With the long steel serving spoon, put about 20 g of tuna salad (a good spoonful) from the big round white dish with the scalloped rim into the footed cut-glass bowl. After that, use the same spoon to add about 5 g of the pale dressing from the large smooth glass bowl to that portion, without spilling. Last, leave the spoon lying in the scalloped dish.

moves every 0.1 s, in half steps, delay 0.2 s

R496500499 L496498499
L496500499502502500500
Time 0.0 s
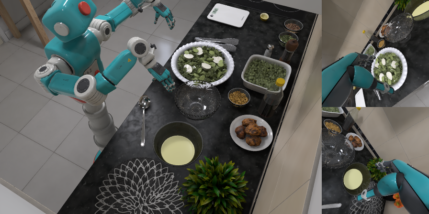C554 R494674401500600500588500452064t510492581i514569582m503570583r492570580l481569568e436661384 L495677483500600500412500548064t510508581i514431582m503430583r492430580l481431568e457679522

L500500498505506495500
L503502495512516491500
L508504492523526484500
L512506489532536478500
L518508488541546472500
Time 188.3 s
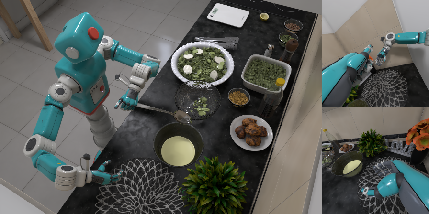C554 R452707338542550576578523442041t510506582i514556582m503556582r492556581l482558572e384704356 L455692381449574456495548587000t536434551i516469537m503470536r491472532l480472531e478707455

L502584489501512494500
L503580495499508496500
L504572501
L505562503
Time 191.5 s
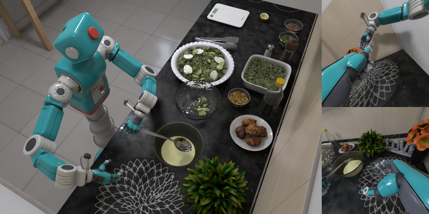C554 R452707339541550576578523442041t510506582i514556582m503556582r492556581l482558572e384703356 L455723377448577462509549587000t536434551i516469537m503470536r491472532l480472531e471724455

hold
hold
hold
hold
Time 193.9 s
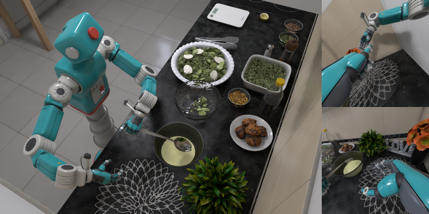C554 R452707339541550576578523442041t510506582i514556582m503556582r492556581l482558572e384703356 L455723377448577462509549587000t536434551i516469537m503470536r491472532l480472531e471724455

hold
hold
hold
hold
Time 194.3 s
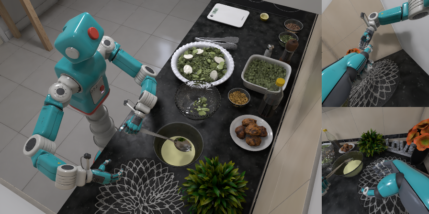C554 R452707339541550576578523442041t510506582i514556582m503556582r492556581l482558572e384703356 L455723377448577462509549587000t536434551i516469537m503470536r491472532l480472531e471724455

hold
hold
hold
hold
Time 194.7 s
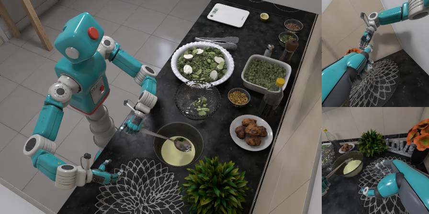C554 R452707339541550576578523442041t510506582i514556582m503556582r492556581l482558572e384703356 L455723377448577462509549587000t536434551i516469537m503470536r491472532l480472531e471724455

hold
hold
hold
hold
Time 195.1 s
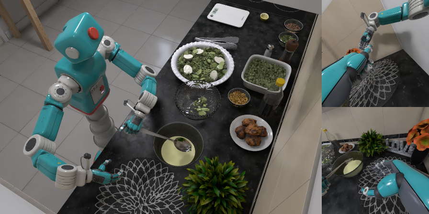C554 R452707339541550576578523442041t510506582i514556582m503556582r492556581l482558572e384703356 L455723377448577462509549587000t536434551i516469537m503470536r491472532l480472531e471724455

hold
L501506504498500498500
L503514503496498499500
L504524501492496500500
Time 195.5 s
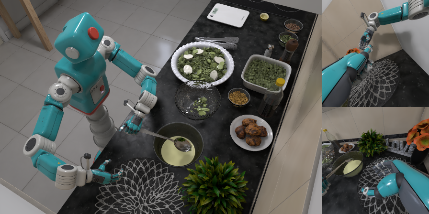C554 R452707339541550576578523442041t510506582i514556582m503556582r492556581l482558572e384703356 L455723377448577462509549587000t536434551i516469537m503470536r491472532l480472531e471724455

L506532501488496501500
L506536501488498501500
L504534501492498500500
L504526501
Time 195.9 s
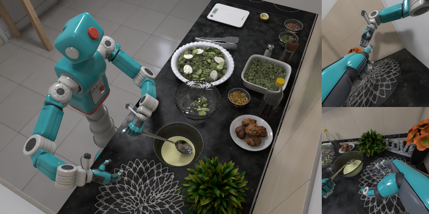C554 R452707339541550576578523442041t510506582i514556582m503556582r492556581l482558572e384703356 L457728376448573456506554584000t536434551i516469537m503470536r491472532l480472531e469728456

L503518503498500498500
L501510504
L501504504
hold
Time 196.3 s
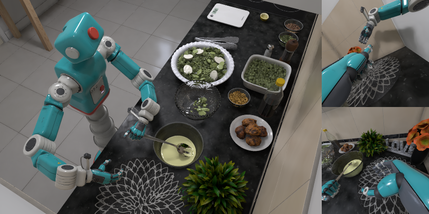C554 R452707339541550576578523442041t510506582i514556582m503556582r492556581l482558572e384703356 L458734376448572454506557582000t536434551i516469537m503470536r491472532l480472531e467731457

hold
hold
hold
hold
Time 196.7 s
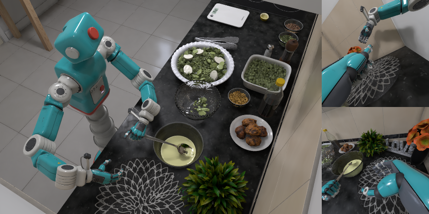C554 R452707339541550576578523442041t510506582i514556582m503556582r492556581l482558572e384703356 L458734376448572454506557582000t536434551i516469537m503470536r491472532l480472531e467732457

hold
hold
L495532503493500463500
L491560504485500427500
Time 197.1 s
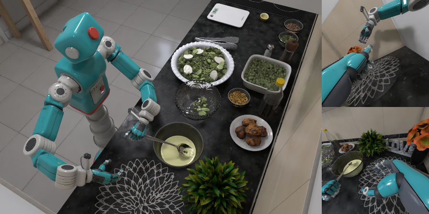C554 R452707339541550576578523442041t510506582i514556582m503556582r492556581l482558572e384703356 L458734376448572454506557582000t536434551i516469537m503470536r491472532l480472531e467732457

L497552503485500425500
L503524503490500447500
L500494502496500472500
L495476503
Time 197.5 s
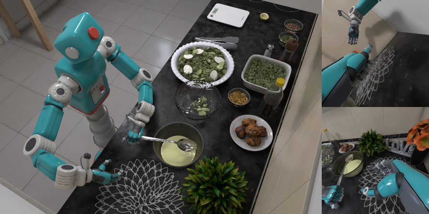C554 R452707339541550576578523442041t510506582i514556582m503556582r492556581l482558572e384703356 L459744376481583448530556578000t536434551i516469537m503470536r491472532l480472531e466734459

L487470505
L485474507
L483482508
L485488506500500498500e504494499
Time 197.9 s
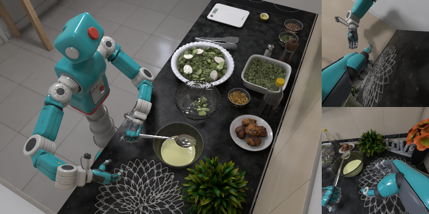C554 R452707339541550576578523442041t510506582i514556582m503556582r492556581l482558572e384703356 L457740376487584447534554577000t536434551i516469537m503470536r491472532l480472531e467733459

L489494505e504494499
hold
hold
hold
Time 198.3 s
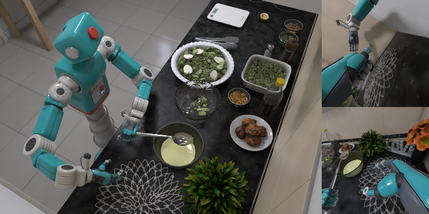C554 R452707339541550576578523442041t510506582i514556582m503556582r492556581l482558572e384703356 L455738376488584447534554577000t536434551i516469537m503470536r491472532l480472531e468732460

hold
hold
hold
hold
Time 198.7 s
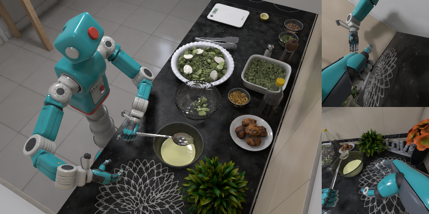C554 R452707339541550576578523442041t510506582i514556582m503556582r492556581l482558572e384703356 L455738376487584447534554577000t536434551i516469537m503470536r491472532l480472531e468732460

hold
hold
hold
hold
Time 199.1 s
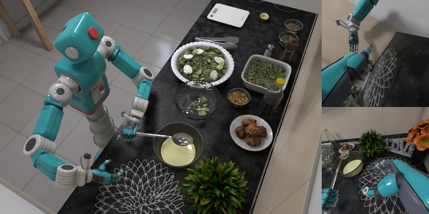C554 R452707339541550576578523442041t510506582i514556582m503556582r492556581l482558572e384703356 L455738376487584447534554577000t536434551i516469537m503470536r491472532l480472531e468732460

hold
hold
hold
hold
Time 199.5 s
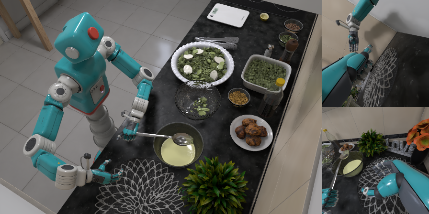C554 R452707339541550576578523442041t510506582i514556582m503556582r492556581l482558572e384703356 L455738376487584447534554577000t536434551i516469537m503470536r491472532l480472531e468732460

hold
hold
hold
hold
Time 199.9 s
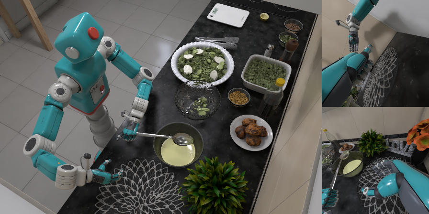C554 R452707339541550576578523442041t510506582i514556582m503556582r492556581l482558572e384703356 L455738376487584447534554577000t536434551i516469537m503470536r491472532l480472531e468732460

hold
hold
hold
hold
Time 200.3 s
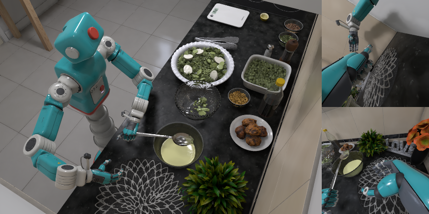C554 R452707339541550576578523442041t510506582i514556582m503556582r492556581l482558572e384703356 L455738376487584447534554577000t536434551i516469537m503470536r491472532l480472531e468732460

hold
hold
hold
hold
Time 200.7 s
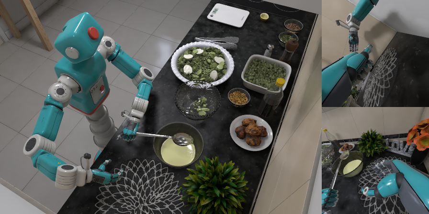C554 R452707339541550576578523442041t510506582i514556582m503556582r492556581l482558572e384703356 L455738376487584447534554577000t536434551i516469537m503470536r491472532l480472531e468732460

hold
hold
hold
hold
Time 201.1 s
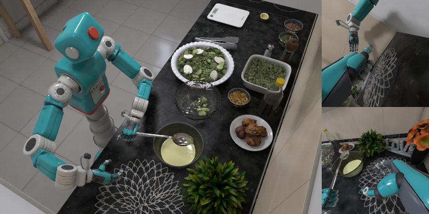C554 R452707339541550576578523442041t510506582i514556582m503556582r492556581l482558572e384703356 L455738376487584447534554577000t536434551i516469537m503470536r491472532l480472531e468732460

hold
hold
hold
hold
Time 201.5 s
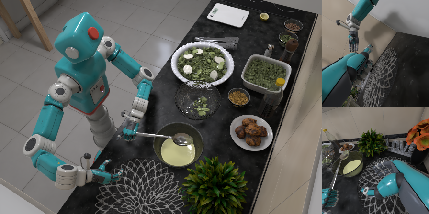C554 R452707339541550576578523442041t510506582i514556582m503556582r492556581l482558572e384703356 L455738376487584447534554577000t536434551i516469537m503470536r491472532l480472531e468732460

hold
hold
hold
hold
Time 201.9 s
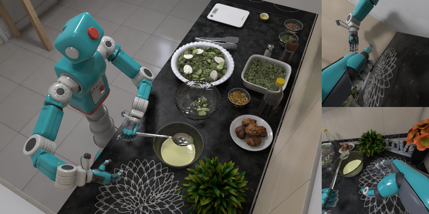C554 R452707339541550576578523442041t510506582i514556582m503556582r492556581l482558572e384703356 L455738376487584447534554577000t536434551i516469537m503470536r491472532l480472531e468732460

hold
hold
hold
hold
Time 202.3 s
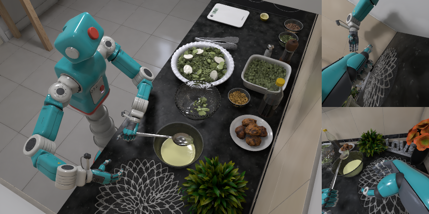C554 R452707339541550576578523442041t510506582i514556582m503556582r492556581l482558572e384703356 L455738376487584447534554577000t536434551i516469537m503470536r491472532l480472531e468732460

hold
hold
hold
hold
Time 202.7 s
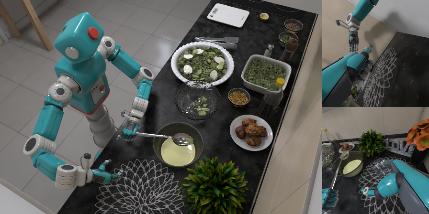C554 R452707339541550576578523442041t510506582i514556582m503556582r492556581l482558572e384703356 L455738376487584447534554577000t536434551i516469537m503470536r491472532l480472531e468732460

hold
hold
hold
hold
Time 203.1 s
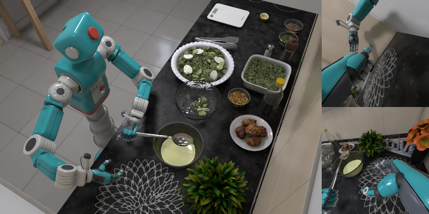C554 R452707339541550576578523442041t510506582i514556582m503556582r492556581l482558572e384703356 L455738376487584447534554577000t536434551i516469537m503470536r491472532l480472531e468732460

hold
hold
hold
hold
